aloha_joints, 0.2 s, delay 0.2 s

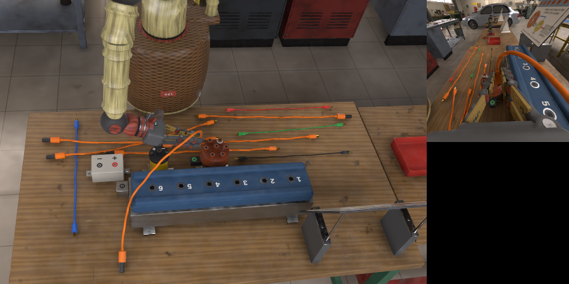R joints 26 32 45 89 63 74 13, 488 44 1043, 5 92 -38, 100 -5 0, 15. Torso joints 411. Base. Camera 1424 -221 2262, -59 21 -78, 20 97 11
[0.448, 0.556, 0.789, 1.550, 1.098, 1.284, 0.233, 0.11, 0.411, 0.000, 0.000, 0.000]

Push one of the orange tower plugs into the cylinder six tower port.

[0.370, 0.627, 0.816, 1.512, 1.212, 1.330, 0.174, 0.00, 0.411, 0.000, 0.000, 0.000]
